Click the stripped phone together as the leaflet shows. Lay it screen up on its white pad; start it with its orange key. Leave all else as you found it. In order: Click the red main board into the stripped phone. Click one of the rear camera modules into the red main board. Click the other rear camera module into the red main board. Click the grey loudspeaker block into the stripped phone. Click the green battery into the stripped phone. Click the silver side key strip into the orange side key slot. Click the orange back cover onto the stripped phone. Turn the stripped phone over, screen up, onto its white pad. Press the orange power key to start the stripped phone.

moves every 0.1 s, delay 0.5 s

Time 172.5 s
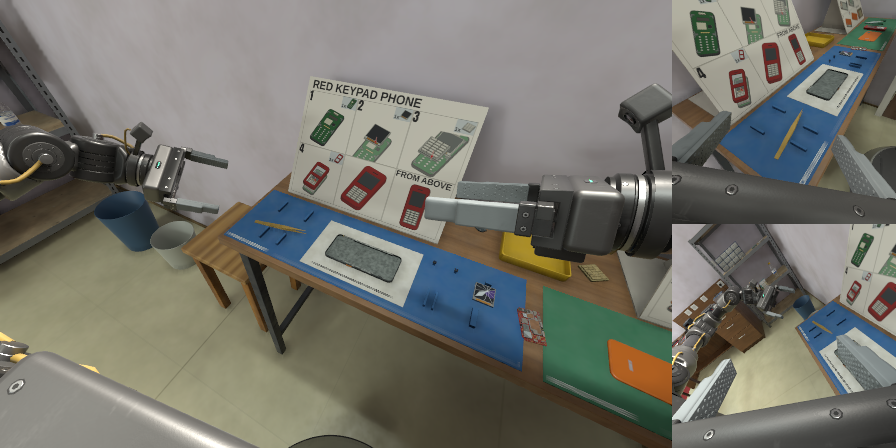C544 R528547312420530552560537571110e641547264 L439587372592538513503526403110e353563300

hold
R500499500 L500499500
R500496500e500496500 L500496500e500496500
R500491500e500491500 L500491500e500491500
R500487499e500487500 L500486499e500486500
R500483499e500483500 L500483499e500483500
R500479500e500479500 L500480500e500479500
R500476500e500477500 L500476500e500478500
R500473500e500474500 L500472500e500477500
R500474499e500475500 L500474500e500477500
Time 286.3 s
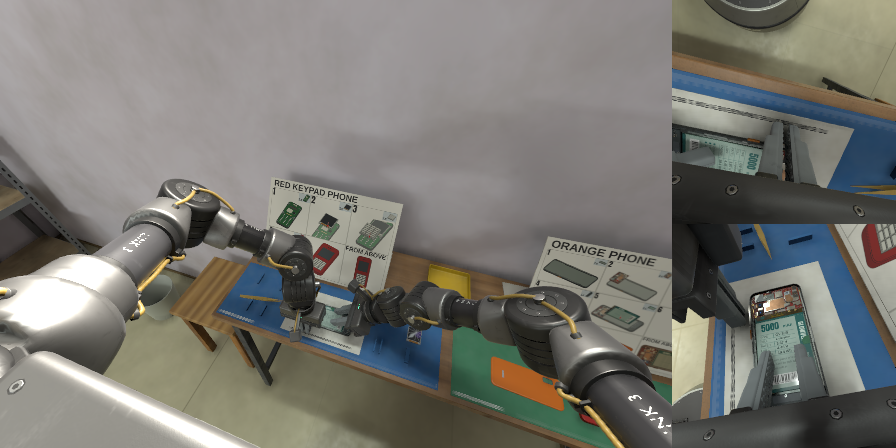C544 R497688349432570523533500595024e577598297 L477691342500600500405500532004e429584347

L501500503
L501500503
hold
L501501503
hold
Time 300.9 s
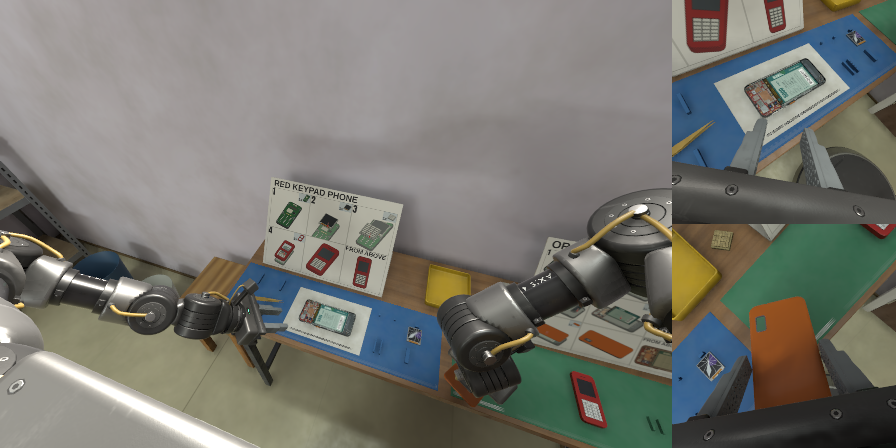C544 R574663303534590526561500421075e591559304 L464668337564570531543500410037e368582315

R475499506499481501500
R475499507500481501500e501506499
R475500508500481500500e500507500
R476501509501481500500e500506500
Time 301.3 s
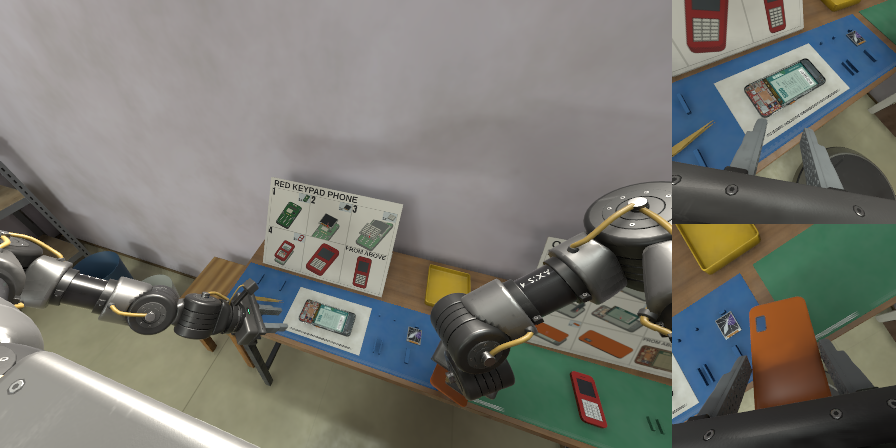C544 R563660305523592531580500440075e588557305 L464668337564570531543500410037e368582315

R476503509502481500500e498506500
R476503509502481500500e500506500
R476504510502481501505e503506498
R477505512503481501500e506507498
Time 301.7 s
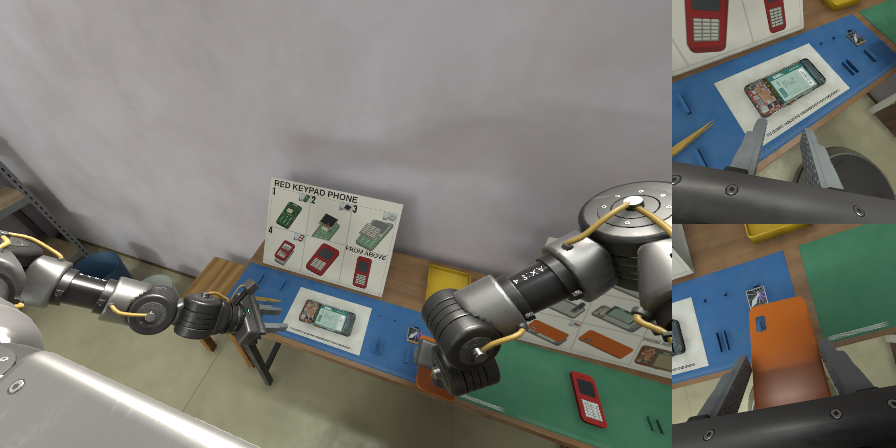C544 R552660308513593535594500465075e587558306 L464668337564570531543500410037e368582315

R477506512504481501500e508511497
R478507512504482501500e509513496
R478508513504482502500e510512495
R478508514505481502500
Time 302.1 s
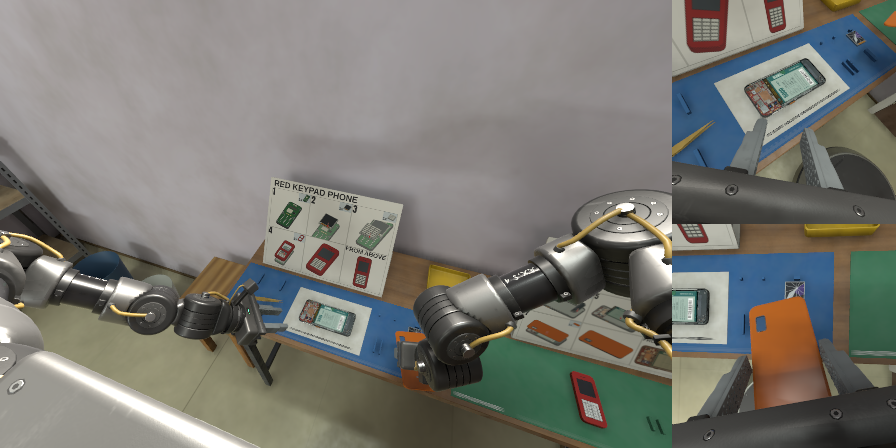C544 R542661312503592538600499493075e586561306 L464668337564570531543500410037e368582315

R478509514505481502500
R479509514505481503500
R479510514505482504500e515519491
R479511515505482505500e516528487
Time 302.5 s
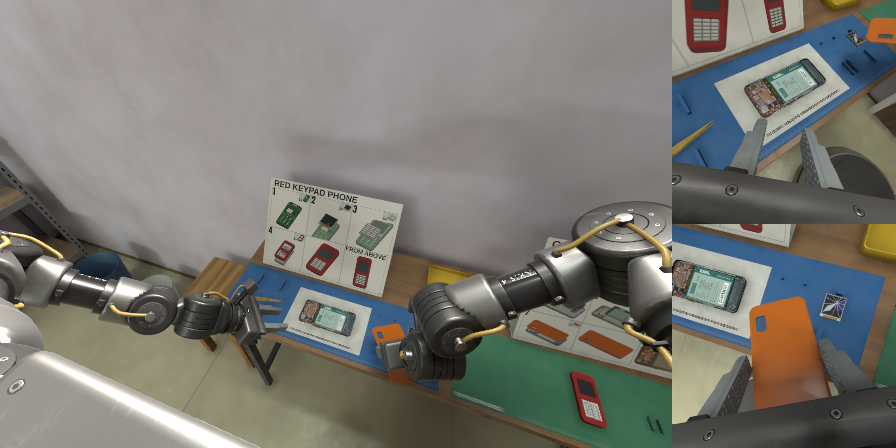C544 R532663317492590542598500520075e588565305 L464668337564570531543500410037e368582315

R480512515505482505500e513526488
R480512515505482505500
R480512516505482505500
R479512516505482506500e499520493
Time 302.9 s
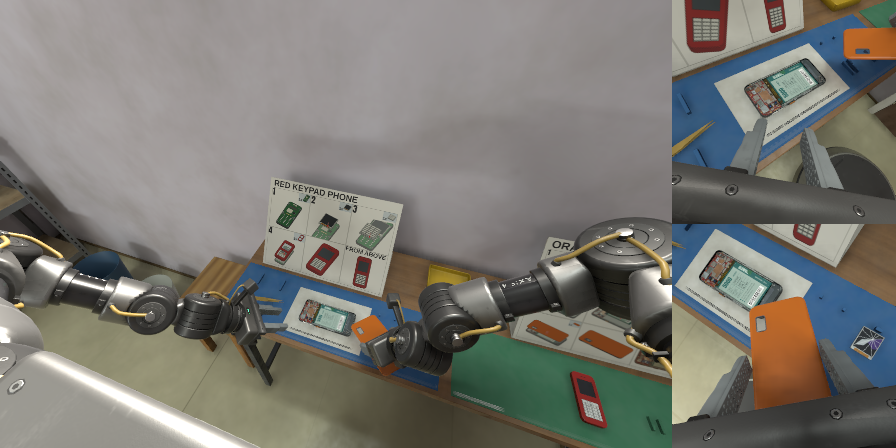C544 R522667323478587544589500546075e591570303 L464668337564570531543500410037e368582315

R480512516505482506500e497523493
R481513516504482507500
R481513516504482507500
R483512514503485506500
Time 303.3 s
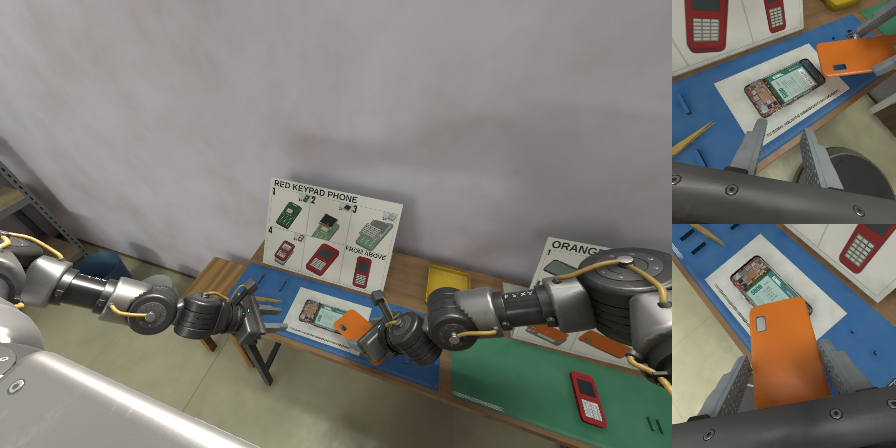C544 R513672330461582542573500568075e595579299 L464668337564570531543500410037e367582315

R485510511502487505500
R489507508502491504500
R494504506501494503500
hold
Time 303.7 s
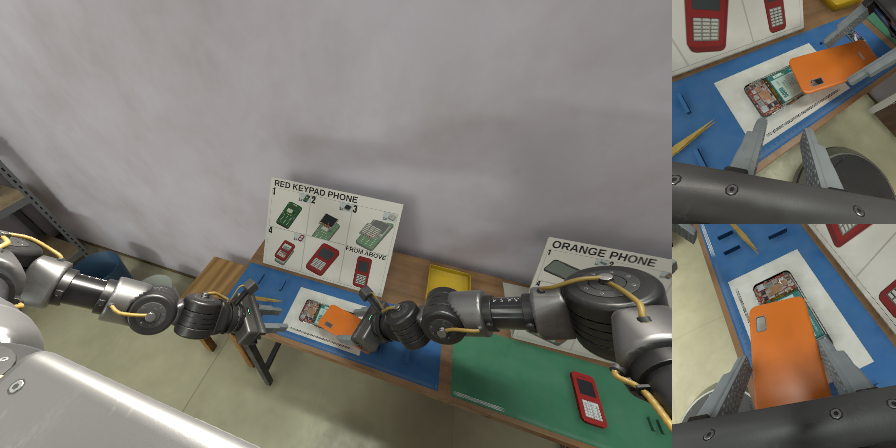C544 R505677337444576534553500585075e592587297 L464668337564570531543500410037e367582315

R500500501
hold
hold
R498501502
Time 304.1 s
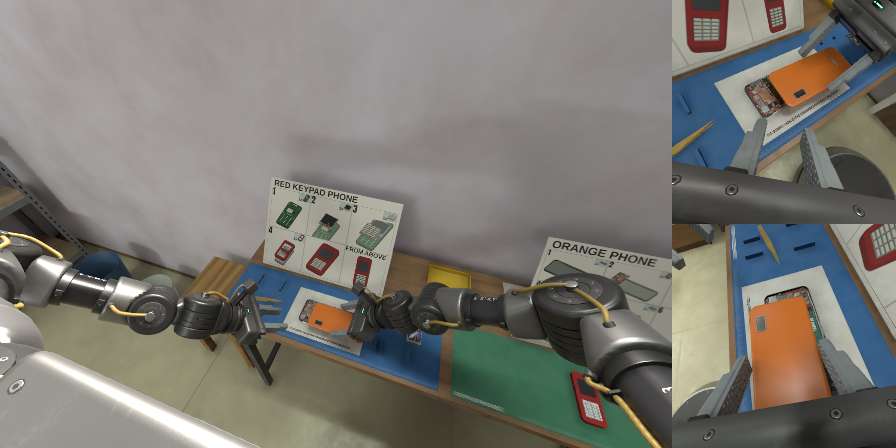C544 R499681343433570525535500594075e585591297 L464668337564570531543500410037e368582315

R495503505
R491505508
R488507511
R488509511
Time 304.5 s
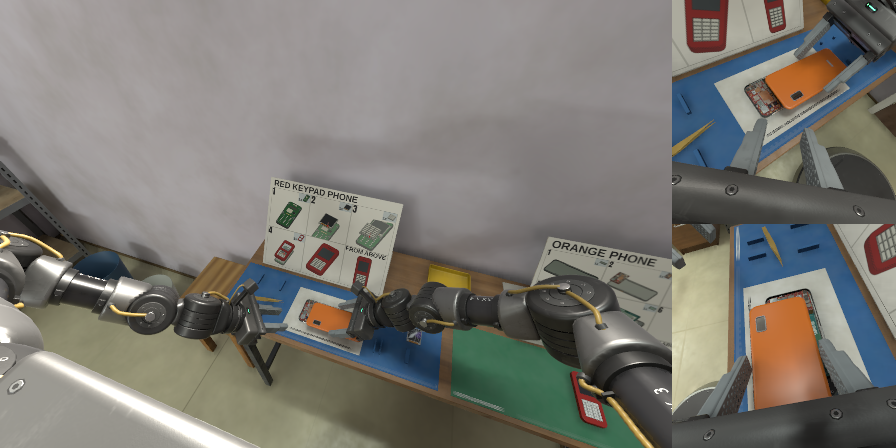C544 R498682343431569524533500594075e583592298 L464668337564570531543500410037e368582315

R490509510501501500500
R494507507
R497506504
hold
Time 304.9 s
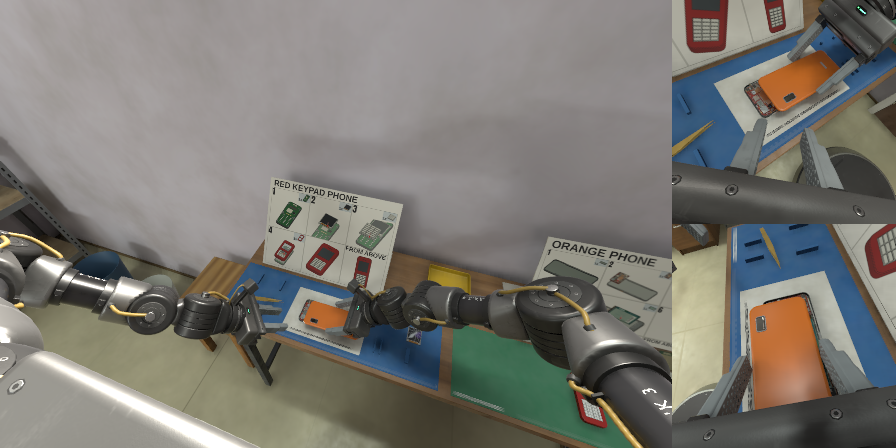C544 R495684346431569524533500594075e580593298 L464668337564570531543500410037e367582315

R499502500
hold
R500501500500500500510
R500500500500499500507
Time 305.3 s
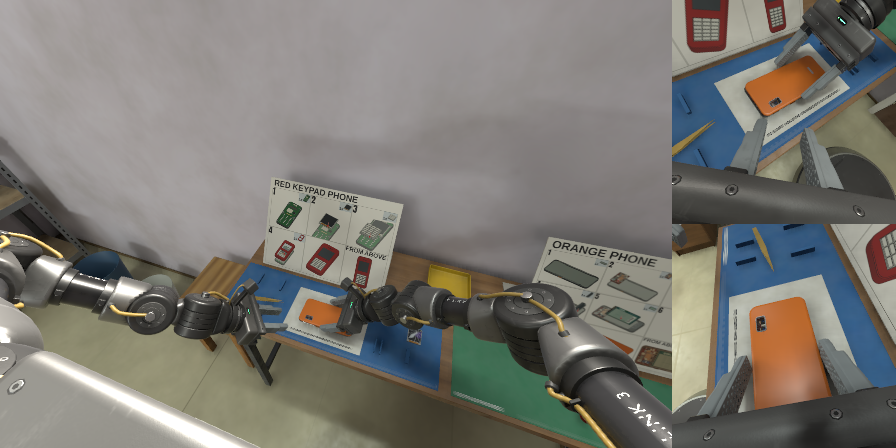C544 R492687350432569525534500594075e573597297 L464668337564570531543500410037e368582315

hold
R500500500500500500500
hold
hold
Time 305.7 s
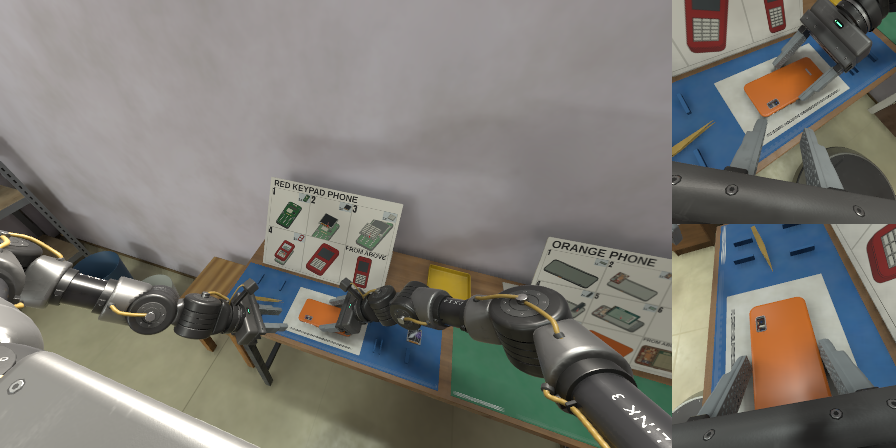C544 R492688350432569525534500594075e571598297 L464668337564570531543500410037e368582315

hold
R500498500
R500496500
R500495500
R500496500500500500460
R499498501500500500460
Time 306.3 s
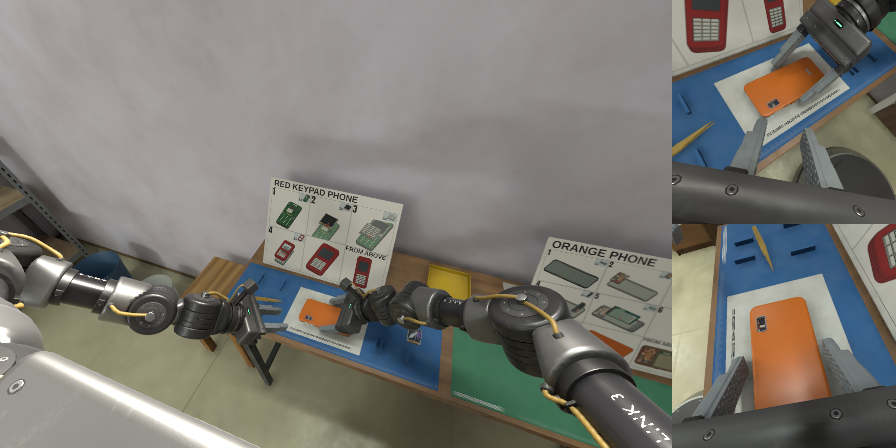C544 R491688350431569524533500594082e571598297 L464668337564570531543500410037e368582315

R498500501500500500460
R497503500500500499460
R498505500500500499466
R499506500
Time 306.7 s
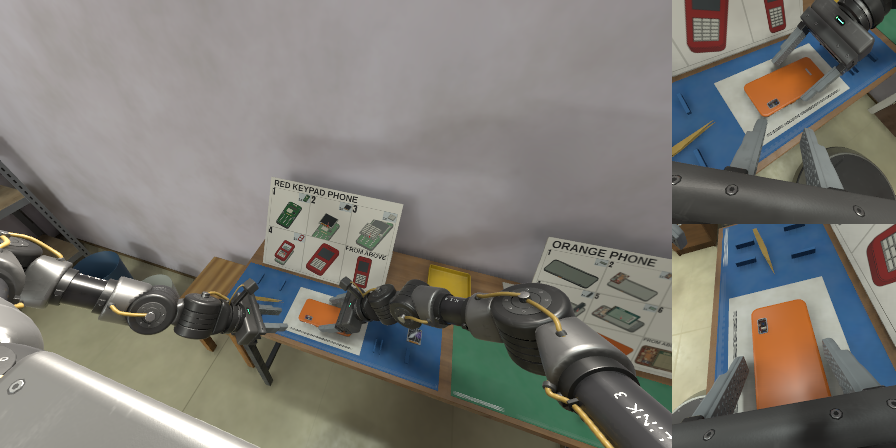C544 R491687350431569524533500594082e572597297 L464668337564570531543500410037e368582315

R501507500e497510495
R501510499
R502513499
R502514499
